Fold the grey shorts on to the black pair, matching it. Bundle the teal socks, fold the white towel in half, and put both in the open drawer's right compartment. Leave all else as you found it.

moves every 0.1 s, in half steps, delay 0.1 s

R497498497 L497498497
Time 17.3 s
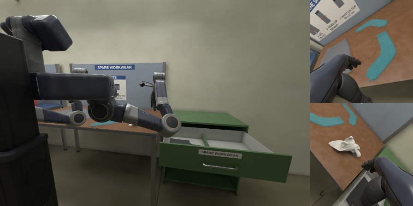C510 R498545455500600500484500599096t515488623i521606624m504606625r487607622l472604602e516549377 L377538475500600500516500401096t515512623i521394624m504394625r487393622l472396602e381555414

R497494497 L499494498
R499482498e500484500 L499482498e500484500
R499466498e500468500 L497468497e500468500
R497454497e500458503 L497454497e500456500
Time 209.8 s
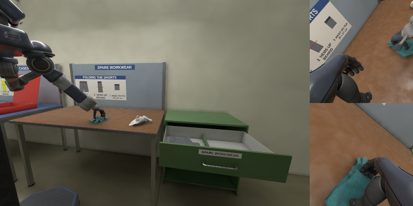C510 R356593535500600501536499593067t515504624i521586625m503586625r488584621l474583611e386536441 L285526527500600500441500419058t515490624i521417625m504417625r487417622l472414610e200509498

Rt500506500i500494500m501495500r500495500
R501506494t500506500i500494500r500495500
Rt500506500i500494500m500496500r500495500
Rt500506500m500496501r500495500
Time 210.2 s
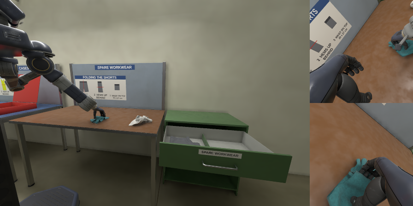C510 R356593535500600501536499593058t515509624i521582625m504581624r488579621l473590609e386536441 L285526527500600500441500419058t515490624i521417625m504417625r487417622l472414610e200509498

Rt500505500i500495500m500496501r500495500
Rt500505500m500496500r500495500
Rt500505500i500496500m500496500r500495500
Rt500505500i500496500m500496500r500495500
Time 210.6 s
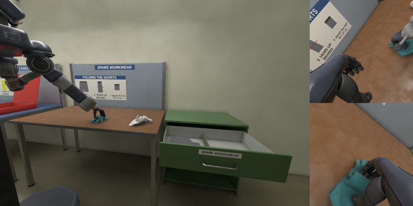C510 R356593535500600501536499593047t515514624i521577625m504576625r488572621l473591609e386536441 L285526527500600500441500419058t515490624i521417625m504417625r487417622l472414610e200509498

Ri500496500r500495500
Rt500505500i500496500m500496500r500495500
Rm500496501r500495500
Rt500505500i500496500r500495500
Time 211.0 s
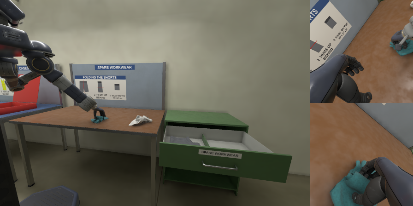C510 R356593535500600501536499593040t515517624i521573625m504571624r488566622l473591609e386536441 L285526527500600500441500419058t515490624i521417625m504417625r487417622l472414610e200509498

Rt500505500m500496501r500495500
Ri500497500m500495500r500495500
Rt500505500i500496500m500495500r500495500
Rt500505500m500495500r500494500
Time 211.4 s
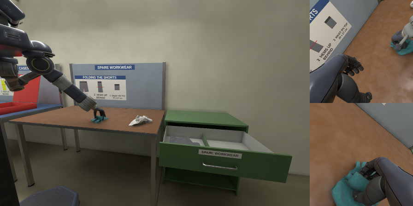C510 R356593535500600501536499593032t515521625i521570625m504566625r488561622l473591609e386536441 L285526527500600500441500419058t515490624i521417625m504417625r487417622l472414610e200509498

Rt500505500i500497501r500494500
Rt500506500i500497501m500496501r500494500
Rt500506499i500496500m500495500r500494499
Rt500507500i500494500m500495500r500493499
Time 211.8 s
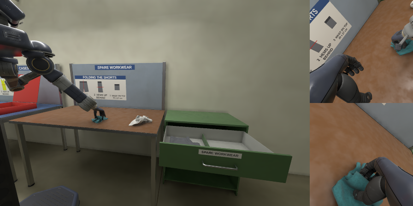C510 R356593535500600501536499593025t515524625i521566626m504562626r488554622l472591609e386536441 L285526527500600500441500419058t515490624i521417625m504417625r487417622l472414610e200509498

Rt500507500i500494500m500494500r500494499
R499506496t500504500i500494500m500495500r500495500
Rt500502499i500493500m500495500
Ri501493500m500494500r500497499
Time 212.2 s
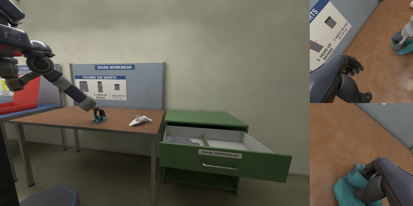C510 R356593535500600501536499593018t515525626i521561626m504557626r487549623l472591609e386536441 L285526527500600500441500419058t515490624i521417625m504417625r487417622l472414610e200509498

R499506496i500492499m500494499
Ri500491498m500493499
Ri500491498m500493499
Rt501507499i500496499m501498499
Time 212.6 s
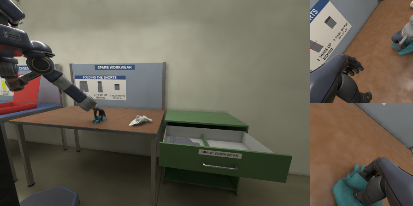C510 R356593535500600501536499593016t514522625i521554626m503551626r487548622l472591609e386536441 L285526527500600500441500419058t515490624i521417625m504417625r487417622l472414610e200509498

Rt502523495i499490496m501495497l500499500
Rt504537488i498483492m501492495
Rt505543482i498478489m501489494l500498501
Rm501488494l500497501
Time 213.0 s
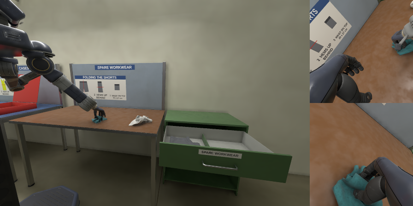C510 R356593535500600500536500593011t514526625i522552626m504551626r487549622l472589609e386536441 L285526527500600500441500419058t515490624i521417625m504417625r487417622l472414610e200509498

hold
Rr502493497l501499500
Rt506541482i498477489m503487493
hold
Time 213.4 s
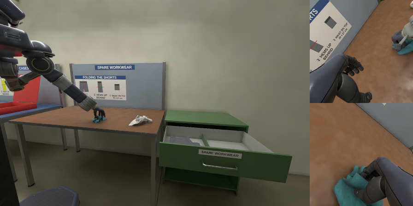C510 R355593535500600500536500593010t514527625i521552626m502551626r487549622l472587610e386536441 L285526527500600500441500419058t515490624i521417625m504417625r487417622l472414610e200509498

Rm504487494l500499500
Rt506542482i498476489
Rm504486494
Rt506543481
Ri497476488l500499500
